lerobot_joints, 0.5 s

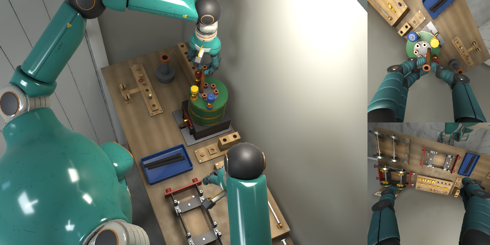R joints 126 98 -73 120 128 -109 -34, 294 -302 405, 1 -1 -100, 0 100 -1, 126, tips 0 -75 146, 12 74 147, -12 74 147. L joints 138 40 -121 71 -39 77 162, 532 84 323, 1 -2 -100, -53 85 -2, 4, tips 0 11 145, 12 -13 146, -12 -7 146. Torso joints 473. Base. Camera 30 -445 1277, 31 38 -87, 80 -61 2
{"right_j1.pos": 125.6, "right_j2.pos": 98.2, "right_j3.pos": -73.4, "right_j4.pos": 120.5, "right_j5.pos": 128.3, "right_j6.pos": -108.9, "right_j7.pos": -33.9, "right_grip.pos": 100, "right_thumb_x.pos": 0.0, "right_thumb_y.pos": -74.9, "right_thumb_z.pos": 145.6, "right_index_x.pos": 11.5, "right_index_y.pos": 73.7, "right_index_z.pos": 146.7, "right_middle_x.pos": -11.5, "right_middle_y.pos": 73.7, "right_middle_z.pos": 146.7, "left_j1.pos": 138.2, "left_j2.pos": 39.9, "left_j3.pos": -121.2, "left_j4.pos": 70.6, "left_j5.pos": -39.2, "left_j6.pos": 77.4, "left_j7.pos": 161.9, "left_grip.pos": 3, "left_thumb_x.pos": 0.0, "left_thumb_y.pos": 10.9, "left_thumb_z.pos": 145.2, "left_index_x.pos": 11.5, "left_index_y.pos": -12.5, "left_index_z.pos": 146.5, "left_middle_x.pos": -11.5, "left_middle_y.pos": -7.1, "left_middle_z.pos": 146.1, "t1.pos": 473.0, "forward.pos": 0.0, "left.pos": 0.0, "turn_left.pos": 0.0}

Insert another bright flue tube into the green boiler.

{"right_j1.pos": 125.6, "right_j2.pos": 98.2, "right_j3.pos": -73.3, "right_j4.pos": 120.5, "right_j5.pos": 128.4, "right_j6.pos": -108.9, "right_j7.pos": -33.9, "right_grip.pos": 100, "right_thumb_x.pos": 0.0, "right_thumb_y.pos": -74.9, "right_thumb_z.pos": 145.6, "right_index_x.pos": 11.5, "right_index_y.pos": 73.6, "right_index_z.pos": 146.8, "right_middle_x.pos": -11.5, "right_middle_y.pos": 73.6, "right_middle_z.pos": 146.8, "left_j1.pos": 135.2, "left_j2.pos": 38.9, "left_j3.pos": -122.8, "left_j4.pos": 75.8, "left_j5.pos": -41.7, "left_j6.pos": 70.9, "left_j7.pos": 164.4, "left_grip.pos": 2, "left_thumb_x.pos": 0.0, "left_thumb_y.pos": 10.6, "left_thumb_z.pos": 144.9, "left_index_x.pos": 11.5, "left_index_y.pos": -10.7, "left_index_z.pos": 146.4, "left_middle_x.pos": -11.5, "left_middle_y.pos": -7.7, "left_middle_z.pos": 146.0, "t1.pos": 472.9, "forward.pos": 0.0, "left.pos": 0.0, "turn_left.pos": 0.0}
